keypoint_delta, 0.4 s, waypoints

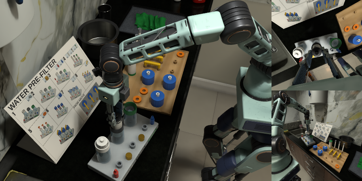R -68 894 660, 0 100 1, 49 -1 87, 38. Base. Camera 1082, 0 75 66, 100 0 0

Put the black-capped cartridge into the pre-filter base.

R500529500504500507496501493
